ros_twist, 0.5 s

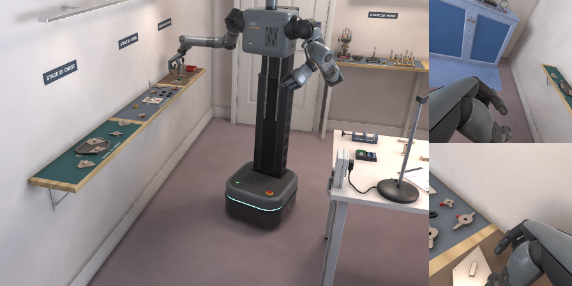R -8 -726 65, 25 26 -93, 61 -79 -6, 18, tips 16 22 124, 26 70 125, 6 44 75, -13 41 66. L 517 284 307, 3 -82 -57, -90 -27 34, 8, tips 16 -29 123, 25 -63 125, 6 -44 75, -13 -40 67. Base. Camera 2161 913 887, -76 -46 -46, -52 85 1

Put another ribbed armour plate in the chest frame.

right_twist: {linear: {x: 0.045, y: 0.054, z: -0.061}, angular: {x: -0.01, y: -0.01, z: 0.08}}
right_gripper: {position: 0.019}
right_thumb: {thumb_x: 0.000, thumb_y: 0.000, thumb_z: 0.000}
right_index: {index_x: 0.000, index_y: 0.000, index_z: 0.000}
right_middle: {middle_x: 0.000, middle_y: 0.000, middle_z: 0.000}
right_ring: {ring_x: 0.000, ring_y: 0.000, ring_z: 0.000}
left_twist: {linear: {x: 0.000, y: 0.000, z: 0.000}, angular: {x: 0.00, y: 0.00, z: 0.00}}
left_gripper: {position: 0.008}
left_thumb: {thumb_x: 0.000, thumb_y: 0.000, thumb_z: 0.000}
left_index: {index_x: 0.000, index_y: 0.000, index_z: 0.000}
left_middle: {middle_x: 0.000, middle_y: 0.000, middle_z: 0.000}
left_ring: {ring_x: 0.000, ring_y: 0.000, ring_z: 0.000}
cmd_vel: {linear: {x: 0.000, y: 0.000}, angular: {z: 0.000}}
